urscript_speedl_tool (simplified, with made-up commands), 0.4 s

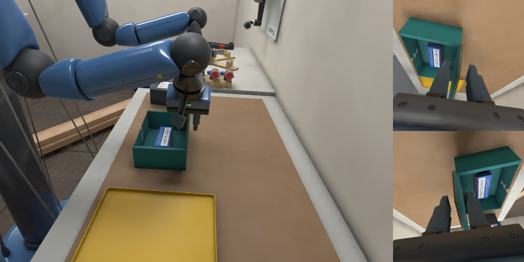R -6 323 552, -1 90 43, -100 -2 2, 30. L 0 323 841, -3 88 -48, 100 2 -2, 30. Base. Camera 512, 3 53 85, 100 -5 0

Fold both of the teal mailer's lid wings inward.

right: speedl(in_tool([-0.002, 0.001, 0.001, 0.00, 0.01, 0.00]), a=5)
right: rq_move(255)
left: speedl(in_tool([-0.020, 0.001, 0.014, -0.01, 0.13, 0.00]), a=5)
left: rq_move(254)
set_base([0.000, 0.000, 0.000])
